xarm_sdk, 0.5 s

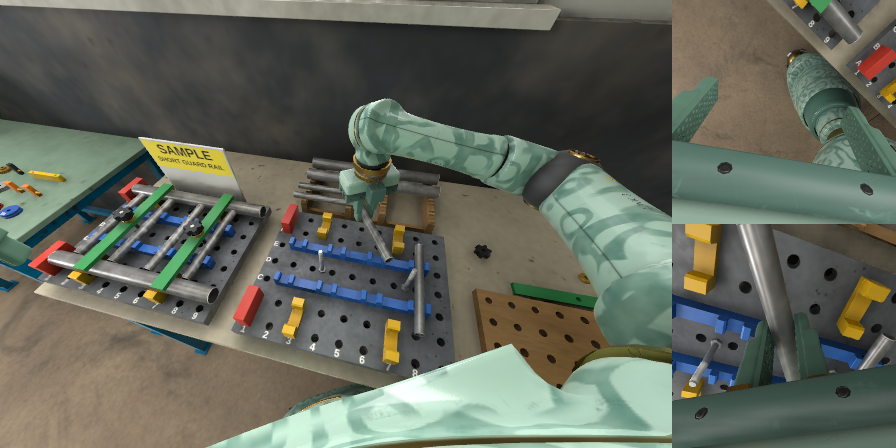R 465 -174 133, 1 0 -100, 5 -100 0, 19. L 348 332 326, 0 -1 -100, 0 -100 1, 110. Base. Head -15 51. Camera 141 -20 524, 61 -16 -77, -26 -97 0
right.set_servo_cartesian([465.0, -174.0, 132.6, -179.8, -0.6, 3.1])
right.set_gripper_position(150)
left.set_servo_cartesian([347.7, 332.0, 326.4, 179.6, 0.2, 0.1])
left.set_gripper_position(850)
base.move(0.0, 0.0, 0.0)
head.move(-15.0, 50.6)

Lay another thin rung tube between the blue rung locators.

right.set_servo_cartesian([414.0, -90.5, 115.8, -179.3, 0.1, -27.5])
right.set_gripper_position(3)
left.set_servo_cartesian([347.7, 332.0, 326.5, 179.6, 0.2, 0.1])
base.move(0.0, -0.1, 0.0)
